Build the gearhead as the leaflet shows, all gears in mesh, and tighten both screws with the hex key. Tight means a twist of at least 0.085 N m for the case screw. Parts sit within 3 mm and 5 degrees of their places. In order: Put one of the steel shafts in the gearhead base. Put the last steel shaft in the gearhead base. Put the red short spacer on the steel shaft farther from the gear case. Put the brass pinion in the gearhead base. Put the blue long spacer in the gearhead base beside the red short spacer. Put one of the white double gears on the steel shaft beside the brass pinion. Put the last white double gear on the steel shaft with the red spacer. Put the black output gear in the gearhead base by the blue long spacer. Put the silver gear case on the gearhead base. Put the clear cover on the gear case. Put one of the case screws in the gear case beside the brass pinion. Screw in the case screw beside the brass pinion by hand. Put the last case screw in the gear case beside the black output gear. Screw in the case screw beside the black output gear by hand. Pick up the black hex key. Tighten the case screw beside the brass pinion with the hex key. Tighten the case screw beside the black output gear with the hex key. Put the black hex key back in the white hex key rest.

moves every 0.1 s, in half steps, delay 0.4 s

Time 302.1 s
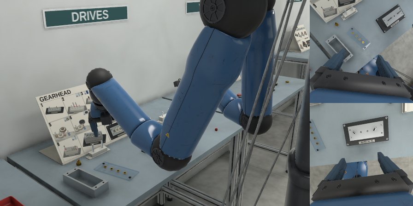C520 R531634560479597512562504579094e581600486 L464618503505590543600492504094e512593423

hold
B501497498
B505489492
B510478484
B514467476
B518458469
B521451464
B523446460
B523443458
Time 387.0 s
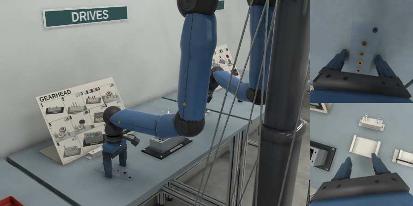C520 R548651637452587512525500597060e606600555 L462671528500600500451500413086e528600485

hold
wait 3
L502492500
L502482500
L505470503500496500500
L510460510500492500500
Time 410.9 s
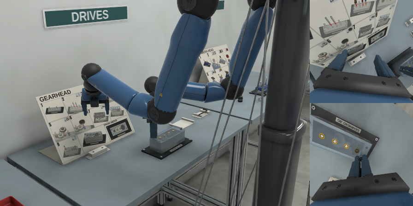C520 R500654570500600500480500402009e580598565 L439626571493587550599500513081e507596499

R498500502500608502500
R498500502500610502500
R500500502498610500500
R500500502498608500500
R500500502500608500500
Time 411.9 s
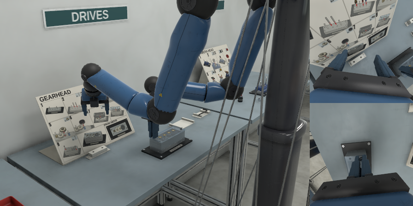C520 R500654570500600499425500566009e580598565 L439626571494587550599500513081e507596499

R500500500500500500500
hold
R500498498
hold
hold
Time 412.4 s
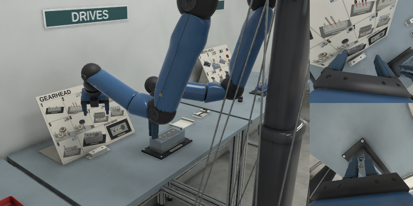C520 R500654570499600500465500594023e580598565 L439626571494587550599500513081e507596499

hold
R500500500502456500500
R500500500502410500500
R502500500500396500500
R502500500500396500500
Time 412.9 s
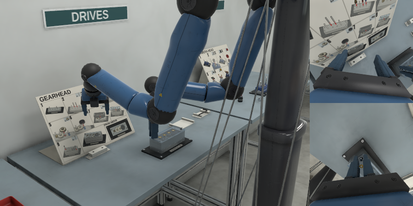C520 R499654570499600500465500594016e580598565 L439626571494587550599500513081e507596499

R500500500500396500500
R500498500502396500500
R500498500502396500500
R500500500500396500500
R500500500500396500500
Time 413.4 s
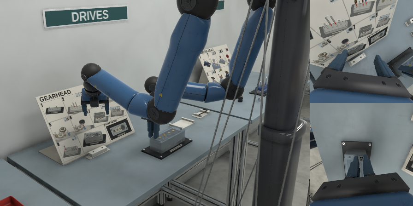C520 R500654570499600500407499537016e580598565 L439626571494587550599500513081e507596499

R502500500500396500500
R502500500500396500500
R500500500502396500500
R500500500502396500500
R500498500500396500500
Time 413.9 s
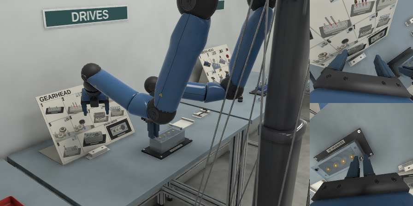C520 R499654570499600500419499441016e580598565 L439626571494587550599500513081e507596499

R500498500500396500500
R500500500500394500500
R500500500500394500500
R500500500500396502500
R500500500502396502500
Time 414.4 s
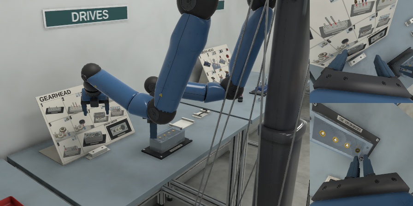C520 R500654570500600500506500400016e580598565 L439626571494587550599500513081e507596499

R502500500502396500500
R500498500500396500500
R500498500500396500500
R500500500502396500500
R500500500502396502500
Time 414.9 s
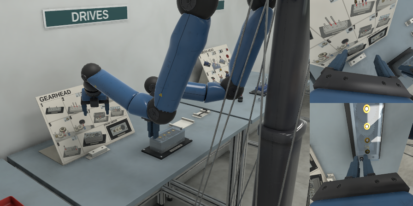C520 R500654570499600500588501453016e580598565 L439626571494587550599500513081e507596499

R500500498500396502500
R502500500500404500500
R500498500500440500500
R500498500500480500500
hold
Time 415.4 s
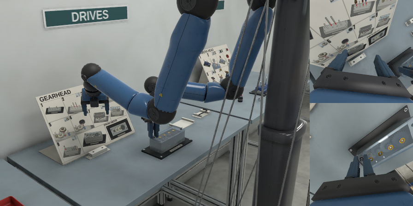C520 R499654570499600500587501549016e580598565 L439626571494587550599500513081e507596499

R500500500500500500484
hold
hold
hold
hold
hold
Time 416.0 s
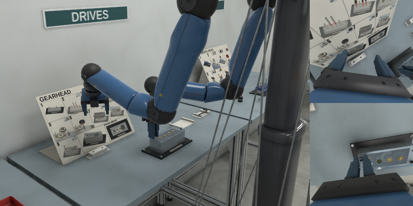C520 R499654570499600500564500577016e580598565 L439626571494587550599500513081e507596499

R502500500500508500500
R502500500500546500500
R500500500500588500500
R500500500500606500500
R500500500498608500500
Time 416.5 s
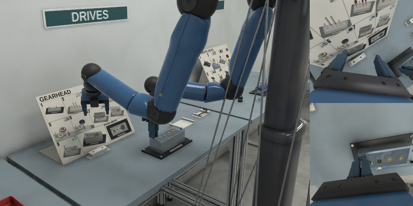C520 R499654570499600500565501576009e580598565 L439626571494587550599500513081e507596499

R500500498498608500500
R500500498498608500500
R500500498498608500500
R500500498500608500500
R500500500500608498500
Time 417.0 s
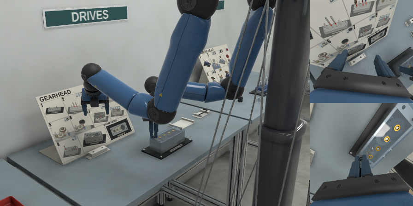C520 R500654570499600500600501500009e580598565 L439626571494587550599500513081e507596499

R498500500498608500500
R498500500498608500500
R498500500498610500500
R498500500498610500500
R498500500500608500500
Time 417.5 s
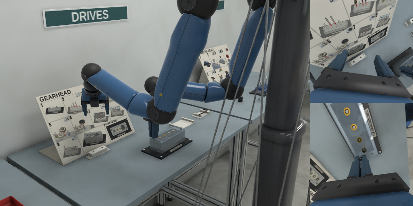C520 R500654570500600500550500414009e580598565 L439626571493587550599500513081e507596499

R498500500500608500500
R498500500500608500500
R498500502500610500500
R498500502498610500500
R498500502500608500500
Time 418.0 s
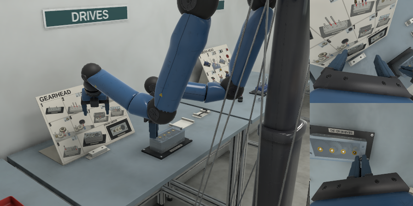C520 R500654570500600500460500408009e580598565 L439626571493587550599500513081e507596499

R498500502500608500500
R498500502500608502500
R500500502500610500500
R500500502500610500500
R500500502500602500515
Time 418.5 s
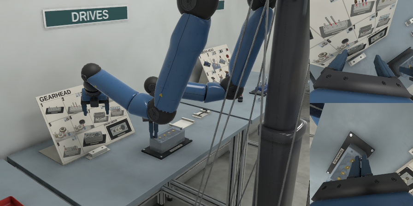C520 R500655570500600500400500499009e579598565 L439626571494587550599500513081e507596499

R500500502500562500507
R500498502500522500500
hold
R500500500
hold
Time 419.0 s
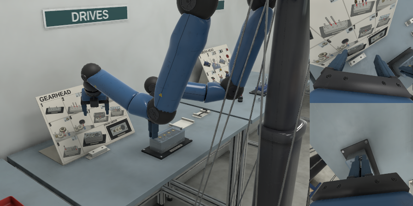C520 R499655570499600500444500583009e580598565 L439626571494587550599500513081e507596499

hold
hold
hold
R500500500500454500500
R500500500502410500500
R500498500502398500500
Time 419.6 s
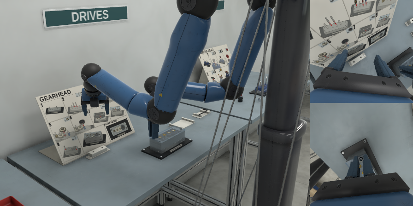C520 R499655570499600500447500585016e580598565 L439626571494587550599500513081e507596499

R502498500500396500500
R502500500500394500500
R500500500500396500500
R500500500500396500500
R500500500500396500500
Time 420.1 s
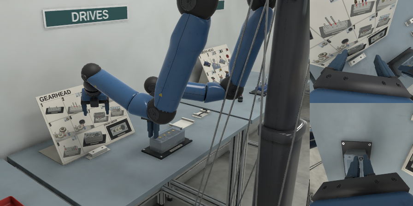C520 R499654570500600500407500537016e579598565 L439626571494587550599500513081e507596499

R500500500500396500500
R500498500500396502500
R500498500502396502500
R500500500502396500500
R500500498500396500500
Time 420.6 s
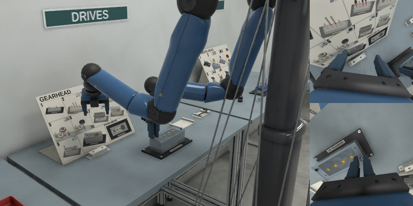C520 R500655570500600500419500441016e580598565 L439626571494587550599500513081e507596499

R500500500500394500500
R502500500502396500500
R500498500502396500500
R500498500500396500500
R500500500500396500500
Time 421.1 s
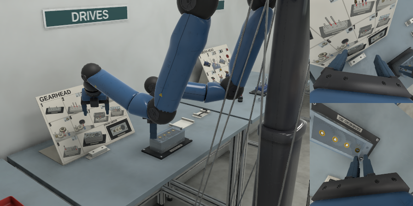C520 R499655570499600499507499400016e580598565 L439626571494587550599500513081e507596499

R502500500500396500500
R500500500500396502500
R500500500502394502500
R502500500502394500500
R500498500500396500500
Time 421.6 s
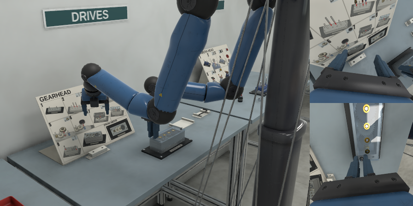C520 R499654570500600500583500444016e579598565 L439626571494587550599500513081e507596499

R500498500500396500500
R500500500500396500500
R500500500500404502500
R500500500500440502500
hold
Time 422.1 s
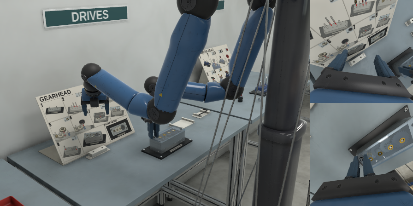C520 R500654570500600500592500540016e580598565 L439626571494587550599500513081e507596499

hold
R500498500500500500484
hold
hold
hold
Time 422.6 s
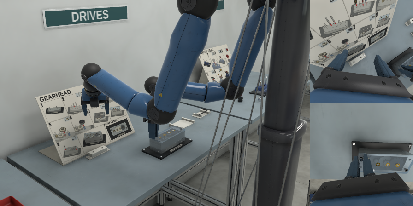C520 R500654570499600500547501588016e580598565 L439626571494587550599500513081e507596499

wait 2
R500500500500508500500
R500500500500546500500
R500500500500588500500
R500500500500606500500
R500500500500608500500
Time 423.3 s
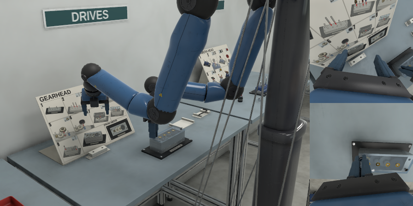C520 R499654570499600500547501588008e580598565 L439626571494587550599500513081e507596499

R500500500498608500500
R500500500498608500500
R500500498498608500500
R500500498500608500500
R500500498498608498500
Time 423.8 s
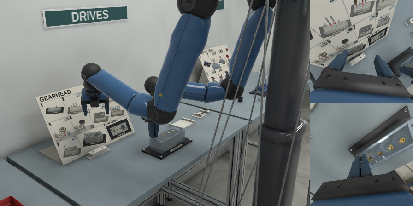C520 R500654570499600500591501540008e580598565 L439626571494587550599500513081e507596499

R500500500498608500500
R498500500500610500500
R498500500500608500500
R498500500498608500500
R498500500498610500500
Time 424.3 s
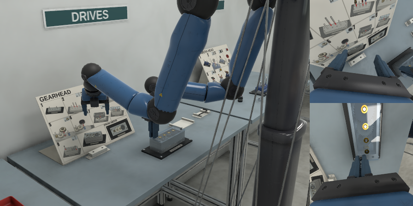C520 R500654570500600500574500433008e580598565 L439626571494587550599500513081e507596499

R498500500500608500500
R498500500500608500500
R498500500500610500500
R498500500500610500500
R498500502500608502500
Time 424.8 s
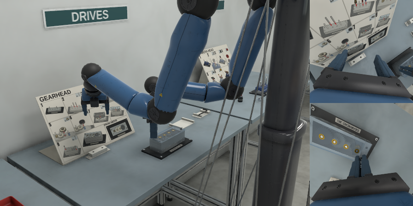C520 R500654570500600500489500401008e580598565 L439626571493587550599500513081e507596499

R498500502500608502500
R498500502500608500500
R498500502500610500500
R500500502500608500500
R500500502500600500514
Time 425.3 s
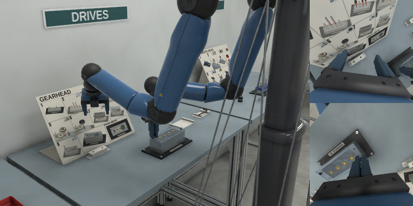C520 R500654570500600500405500469008e580598565 L439626571494587550599500513081e507596499

R500500502500564500508
R500500502500522500500
hold
hold
hold
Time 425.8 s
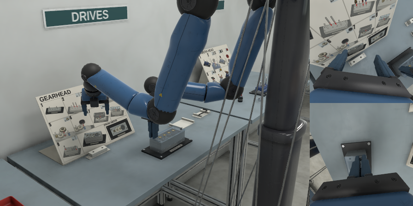C520 R500654570500600500424500565008e579598565 L439626571494587550599500513081e507596499

hold
hold
hold
hold
R500500500500454502500
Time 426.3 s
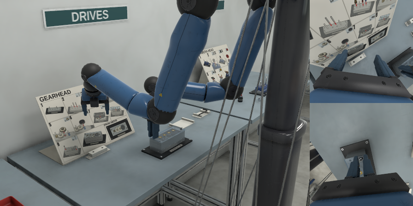C520 R499655570500600500431500572016e579598565 L439626571494587550599500513081e507596499

R500500500500408502500
R500500500500392500500
R500500500500392500500
R500498500502392500500
R500498500502392500500
R500500498500390500500
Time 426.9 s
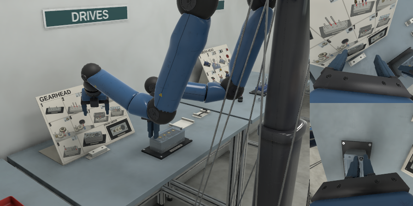C520 R500655570499600500410499544016e580598565 L439626571494587550599500513081e507596499

R500500500500390500500
R500500500500392500500
R502500500500392500500
R502500500502392500500
R500500500502392500500
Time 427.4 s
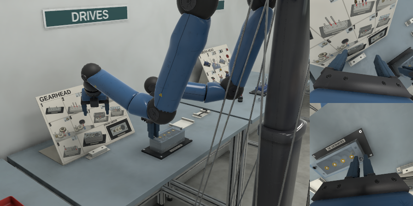C520 R499655570500600500423500436016e580598565 L439626571494587550599500513081e507596499

R500498500500392500500
R500498500500392500500
R500500500500392500500
R500500500500392502500
R500500500500390502500
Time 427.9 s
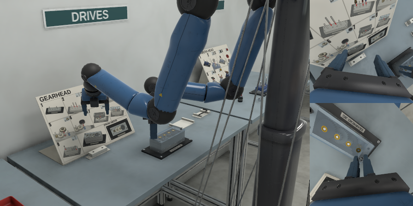C520 R499655570500600500517500401016e579598565 L439626571494587550599500513081e507596499

R502500500502390500500
R500498500502392500500
R500498500500400500500
R500500500500438500500
hold
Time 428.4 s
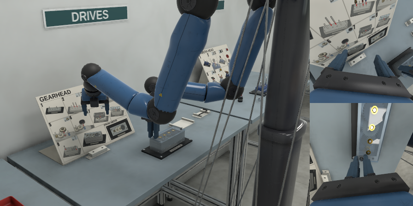C520 R500655570499600500594500466016e580598565 L439626571494587550599500513081e507596499

hold
R500500500500500500484
hold
hold
hold
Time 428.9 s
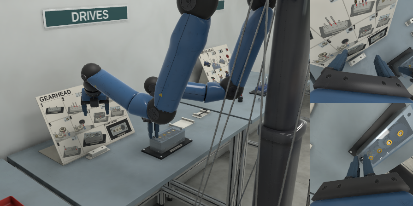C520 R499655570500600500597500524016e579598565 L439626571494587550599500513081e507596499

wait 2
R500498498500508502500
R500498498500546502500
R500498498498588500500
R500498498498606500500
R500498498500608500500
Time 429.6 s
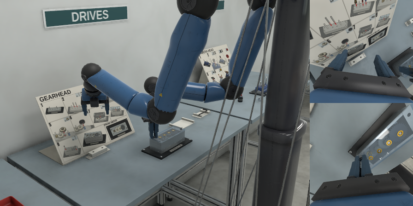C520 R500655570500600500597500524008e579598565 L439626571494587550599500513081e507596499

R500498498500608500500
R500498498498608500500
R498498500498608500500
R498498500498610500500
R498498500498610500500
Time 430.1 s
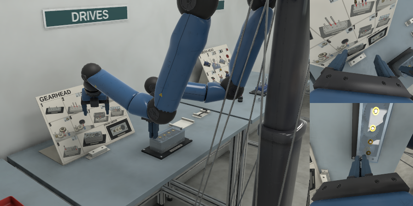C520 R500655570500600500586500449008e580598565 L439626571494587550599500513081e507596499

R498498500500608500500
R498498500500608500500
R498498500500608500500
R498498500500608500500
R498498502500608502500
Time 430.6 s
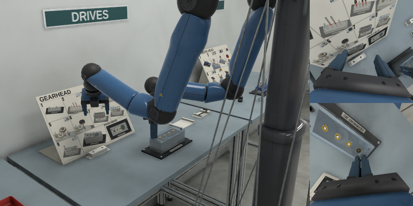C520 R500655570500600500499500400008e580598565 L439626571493587550599500513081e507596499

R498498502500608502500
R498498502500610500500
R498498502498610500500
R498498502500608500500
R500498502500608500500
